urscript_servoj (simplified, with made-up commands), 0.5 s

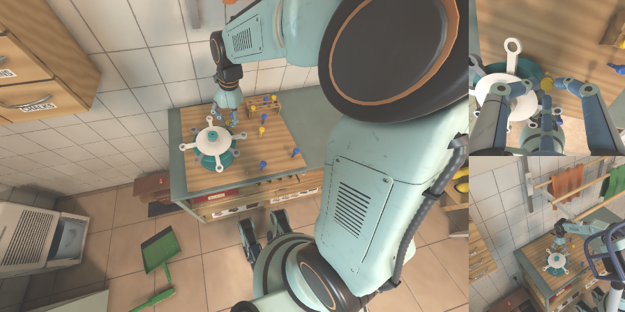R joints -13 12 96 -1 59 119, 466 112 148, 2 3 -100, -27 -96 -4, 29, tips 0 -24 146, 19 11 146, -19 11 146. Torso joints 124. Base. Camera 53 194 596, 48 -12 -87, -25 -97 0
servoj([-0.2295, 0.2116, 1.6714, -0.0252, 1.0243, 2.0802])
rq_move(203)
set_thumb([0.000, -0.024, 0.146])
set_index([0.019, 0.011, 0.146])
set_middle([-0.019, 0.011, 0.146])
set_torso([0.124])
set_base([0.000, 0.000, 0.0000])

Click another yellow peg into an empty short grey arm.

servoj([-0.1016, 0.1624, 1.7085, -0.0089, 1.0459, 1.8944])
rq_move(191)
set_thumb([0.000, -0.026, 0.147])
set_index([0.023, 0.013, 0.146])
set_middle([-0.022, 0.012, 0.146])
set_base([0.000, 0.000, -0.0001])
